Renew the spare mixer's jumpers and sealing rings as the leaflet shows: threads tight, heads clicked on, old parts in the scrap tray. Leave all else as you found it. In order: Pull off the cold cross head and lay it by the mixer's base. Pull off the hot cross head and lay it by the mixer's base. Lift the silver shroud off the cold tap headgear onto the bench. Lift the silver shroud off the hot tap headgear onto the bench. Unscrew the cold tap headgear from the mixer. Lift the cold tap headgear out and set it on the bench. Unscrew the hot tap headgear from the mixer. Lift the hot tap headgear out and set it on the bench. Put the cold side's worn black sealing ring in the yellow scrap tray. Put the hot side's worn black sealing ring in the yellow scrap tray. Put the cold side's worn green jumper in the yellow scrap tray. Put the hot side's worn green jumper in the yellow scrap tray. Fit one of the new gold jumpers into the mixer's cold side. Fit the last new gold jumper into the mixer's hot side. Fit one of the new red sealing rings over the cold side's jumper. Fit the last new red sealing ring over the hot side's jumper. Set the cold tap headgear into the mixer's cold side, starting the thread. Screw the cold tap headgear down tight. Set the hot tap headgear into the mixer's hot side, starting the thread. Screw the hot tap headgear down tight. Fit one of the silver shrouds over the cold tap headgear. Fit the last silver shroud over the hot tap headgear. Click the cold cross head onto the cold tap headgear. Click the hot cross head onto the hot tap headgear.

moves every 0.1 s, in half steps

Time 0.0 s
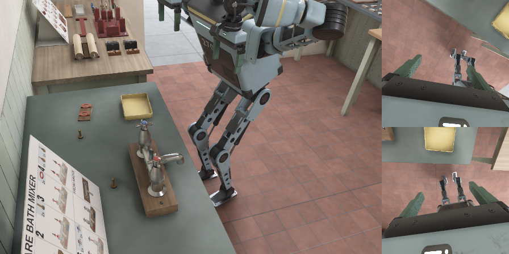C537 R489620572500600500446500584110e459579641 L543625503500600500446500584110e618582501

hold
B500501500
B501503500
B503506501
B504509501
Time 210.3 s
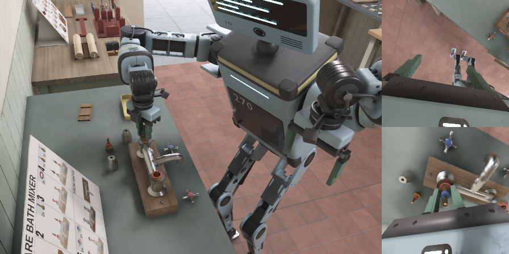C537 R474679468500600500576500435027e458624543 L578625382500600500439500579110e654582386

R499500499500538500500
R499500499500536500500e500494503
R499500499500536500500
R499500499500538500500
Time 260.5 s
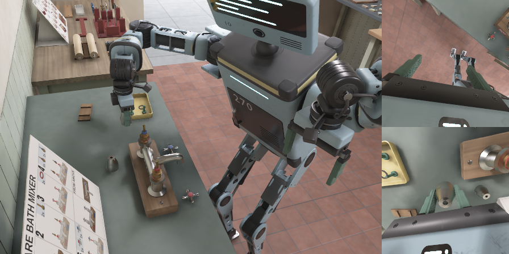C537 R454682494499600499536500407042e462629572 L578625382500600500439500579110e654583386

R537402451e486458448
R551418431e483460427
R559432418e485460414
R561444419
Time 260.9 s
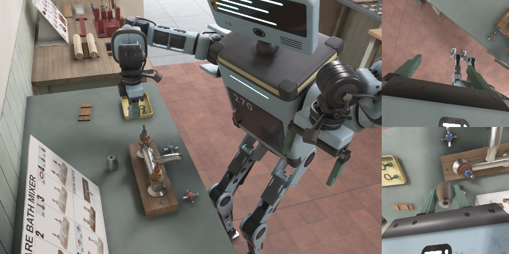C537 R465664479500600500535500406042e459621558 L578625382500600500439500579110e654582386

R558470424
R551506434
R528540459
R508560485
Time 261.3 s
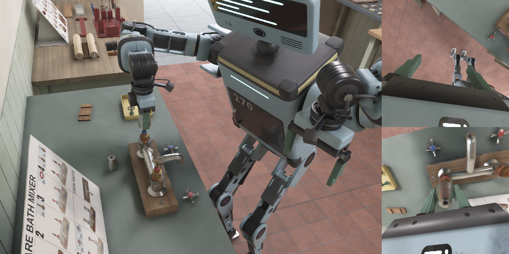C537 R474668467500600500535500406042e458619542 L578625382500600500439500579110e654582386

R500558500
R499542501
R500522500
hold
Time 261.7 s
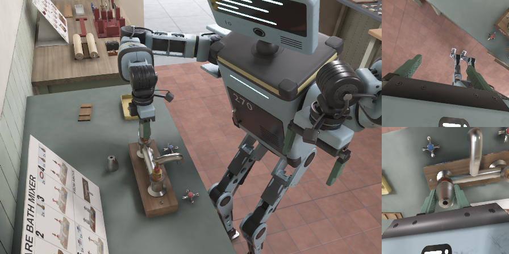C537 R474675467500600500535500406042e458624543 L578625382500600500439500579110e654582386

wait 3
R500502500
R497504500
R499508501
R500510500
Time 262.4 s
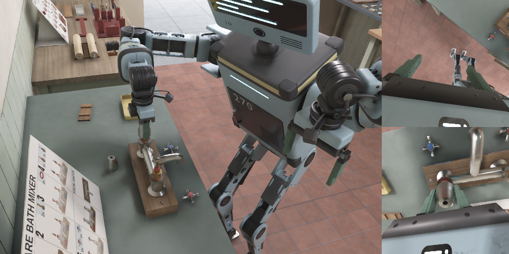C537 R474676468500600500535500406042e458625543 L578625382500600500439500579110e654582386

R500510500
R500510500
R500510500
R500510500
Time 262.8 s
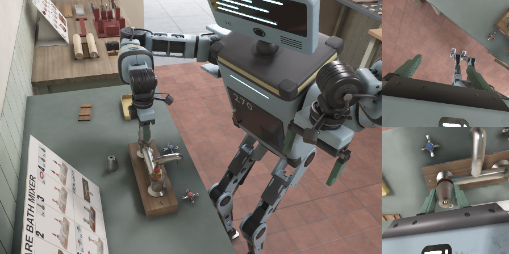C537 R474679468500600500535500407042e457626543 L578625382500600500439500579110e654582386

R500508500
R500508500
R500510500
R500510500
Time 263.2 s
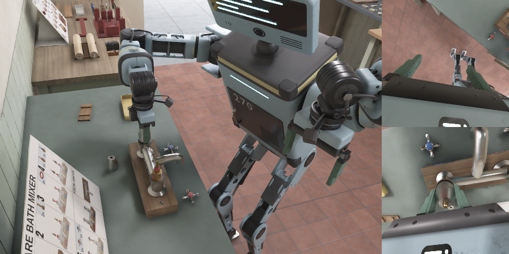C537 R474681468500600500536500407042e457627543 L578625382500600500439500579110e654582386

R500510500
R500508500
R500504500
R500502500
hold
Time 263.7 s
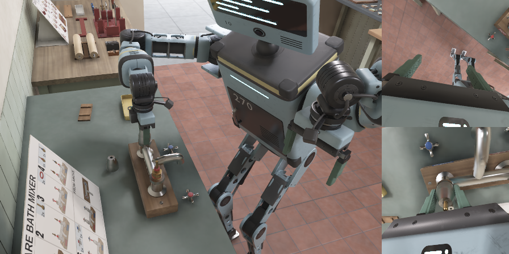C537 R474682468500600500536500407042e457628543 L578625382500600500439500579110e654582386

hold
R500502500500500500517
hold
hold
hold
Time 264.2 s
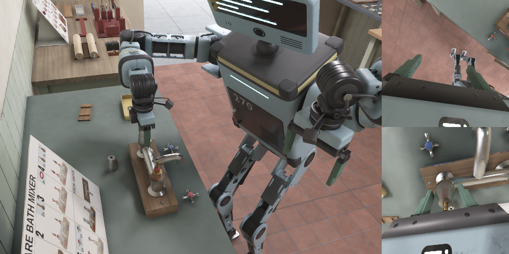C537 R474683468500600500536500407059e457628543 L578625382500600500439500579110e654582386

R500484500
R500454500e502472496
R500424500e503456497
R500404500
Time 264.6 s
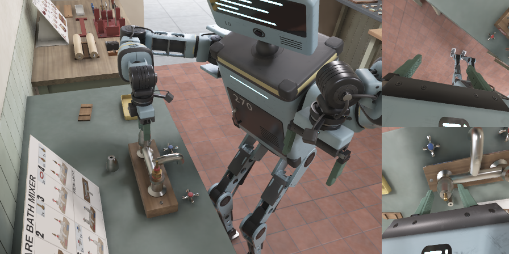C537 R474673468500600500535500406059e458622543 L578625382500600500439500579110e654583386

R485428495
R455484486
R436538479
R432568478
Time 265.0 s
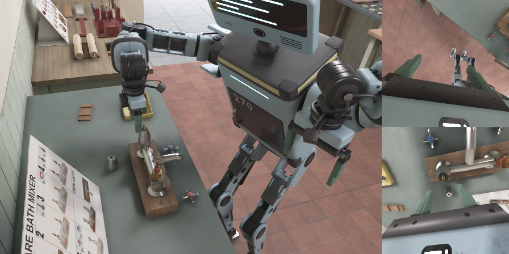C537 R466668465500600500535500406059e458621541 L578625382500600500439500579110e654582386

R433578479500500500500
R439578479
R444574483
R451564484
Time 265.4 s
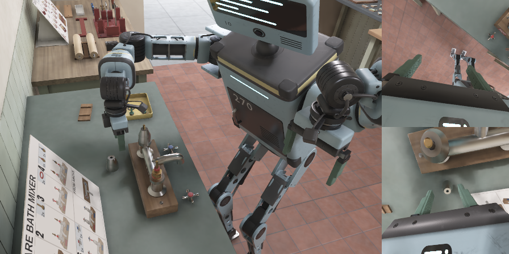C537 R452684461500600501535500407059e458629537 L578625382500600500439500579110e654582386

R461552486
R471540491
R481524493
R492510497
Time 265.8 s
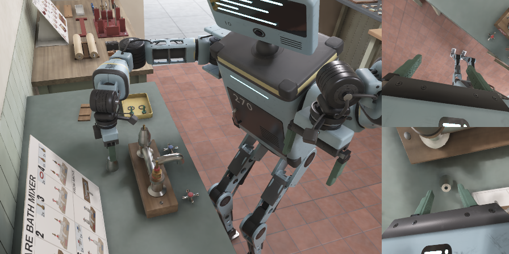C537 R445693459500600501536500407059e458633534 L578625382500600500439500579110e654582386

hold
hold
R500524500e500504500
R501546499
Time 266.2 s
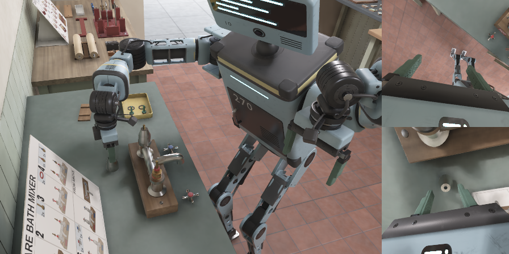C537 R445695458500600500536500407059e458633534 L578625382500600500439500579110e654583386

R501554499
R500550500
R500542500
R500530500
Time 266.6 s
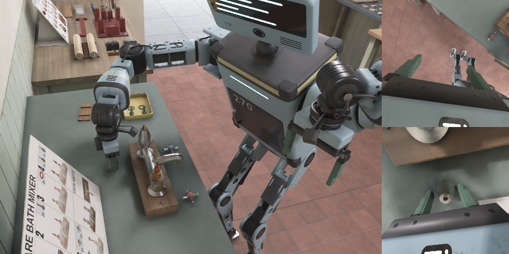C537 R445706458500600500536500407059e458638533 L578625382500600500439500579110e654583386

R500516500
R500504500
hold
R500500500499500499495
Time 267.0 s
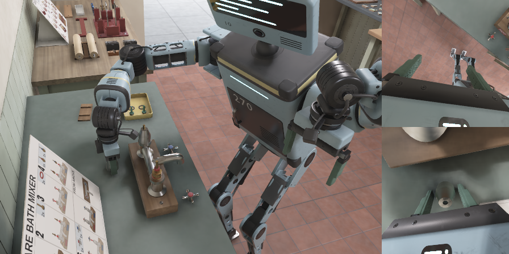C537 R446708458500600500536500407059e459639533 L578625382500600500439500579110e654583386

hold
R500500500500502500495
R500500500500500500495
R500500500500500500495
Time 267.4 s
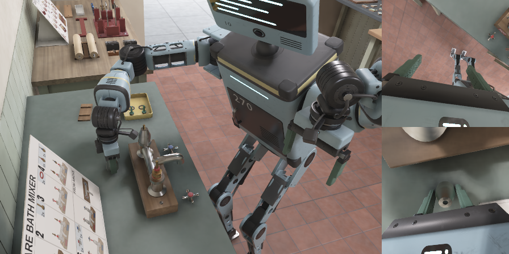C537 R445708458500600500536500407047e459640533 L578625382500600500439500579110e654583386

R500500500500500500495
R500500500500500500495
R500500500500500500495
hold
hold
R500500500500500500495
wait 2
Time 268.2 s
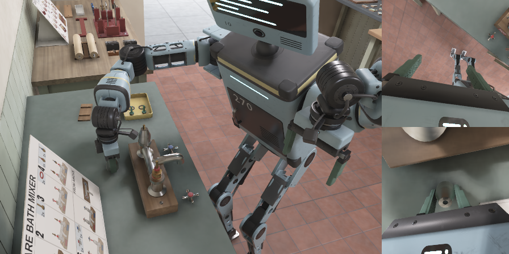C537 R445708458500600500535500406042e459640533 L578625382500600500439500579110e654583386

R500476500
R503448500
R507420496500500500504
R518404487
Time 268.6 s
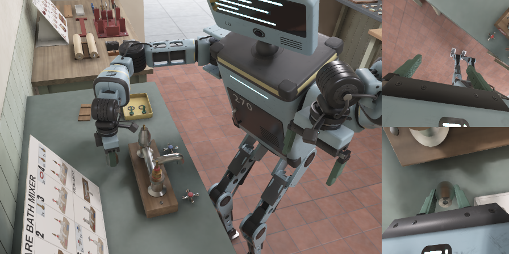C537 R446698458500600500535500406042e458635534 L578625382500600500439500579110e654583386

R537404470
R558414454e507454456
R571428445
R577436439
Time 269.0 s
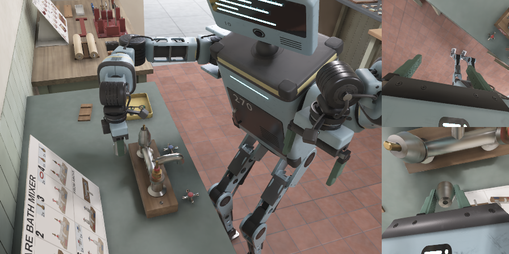C537 R457679449500600500535500406042e459626526 L578625382500600500439500579110e654583386

R579440438
R580438437
R579440438
R577444437
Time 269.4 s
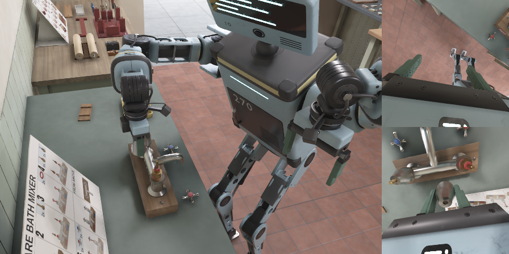C537 R475665435500600500535500406042e465619511 L578625382500600500439500579110e654583386

R571476442
R559512453
R533544474
R510560491
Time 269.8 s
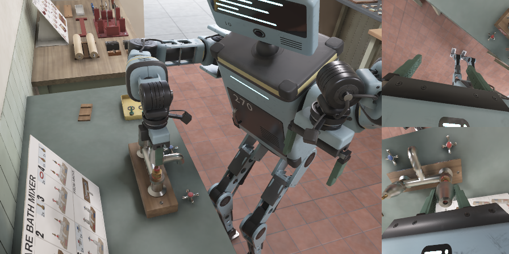C537 R487666425500600500535500406042e471619500 L578625382500600500439500579110e654583386

R500556500
R499538501500500500500
R500520500
hold
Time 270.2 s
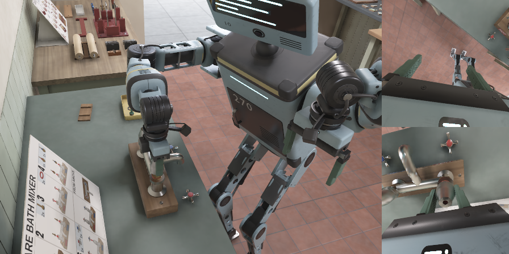C537 R487675425500600500535500406042e470623500 L578625382500600500439500579110e654583386

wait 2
R500500500
R500504500
R500506500
R500508500
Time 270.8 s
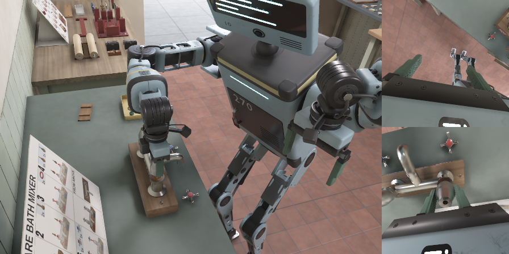C537 R487676425500600500535500406042e470624500 L578625382500600500439500579110e654583386

R500508500
R500510500
R500510500
R500510500
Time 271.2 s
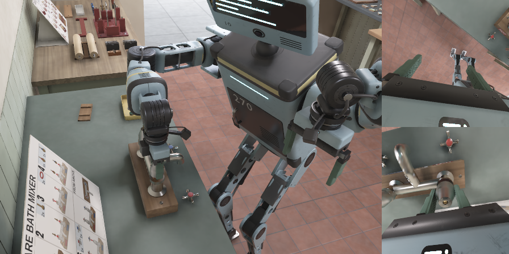C537 R487678425500600500535500406042e470625500 L578625382500600500439500579110e654583386

R500508500
R500510500
R500510500
R500510500
